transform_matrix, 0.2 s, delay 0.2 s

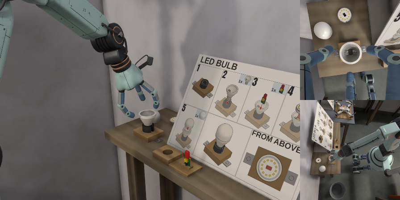R 488 87 114, 39 -6 -92, -55 -81 -18, 77, tips 0 -47 146, 40 23 146, -40 23 147. Camera -76 -723 520, 55 75 -37, 79 -61 -5
matrix: 0.738 -0.551 0.389 0.488 -0.578 -0.814 -0.056 0.087 0.348 -0.184 -0.919 0.114; gripper: 0.077; thumb: 0.000 -0.047 0.146; index: 0.040 0.023 0.146; middle: -0.040 0.023 0.147

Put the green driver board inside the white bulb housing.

matrix: 0.739 -0.552 0.386 0.487 -0.578 -0.814 -0.057 0.085 0.345 -0.181 -0.921 0.114; gripper: 0.071; thumb: 0.000 -0.041 0.146; index: 0.035 0.020 0.146; middle: -0.035 0.020 0.147
